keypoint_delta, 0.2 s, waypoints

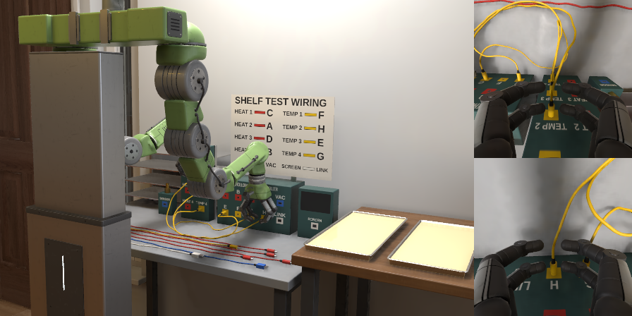R 85 502 1860, 6 99 11, -86 0 51, 23, tips 19 -20 131, 18 19 130, -18 19 130, -18 -19 130. L -161 367 1994, 6 99 11, -87 0 49, 21, tips 18 19 130, 18 -18 130, -18 -19 130, -18 18 130. Base. Camera 1351, 0 14 99, 100 -1 0

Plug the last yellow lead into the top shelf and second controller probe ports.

R485485478499501493503501499t499500500i500501500m500500500r500499500 L463485485493501496506500502t500501500i500499501m500499501r500502501 B500500500
